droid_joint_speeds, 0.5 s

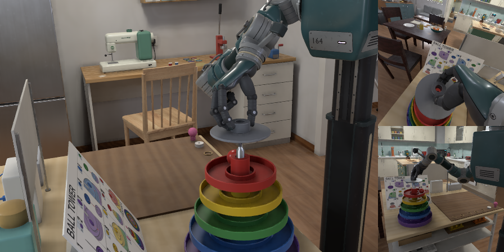R joints 50 12 -51 108 16 -99 87, 565 79 333, 16 38 -91, 93 -38 1, 33, tips 15 22 124, 24 69 126, 6 70 125, -10 43 56, -22 42 51. Torso joints 791. Base. Camera 1191 637 616, -62 -71 -33, -74 67 -5

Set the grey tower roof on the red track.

[-0.17, 0.05, -0.07, -0.03, -0.12, 0.18, 0.03, 0.81, 0.000, 0.000, 0.000, 0.000, 0.000, 0.000, 0.000, 0.000, 0.000, 0.000, 0.000, 0.000, 0.000, 0.000, 0.000, 0.000, 0.000, 0.000, 0.000]
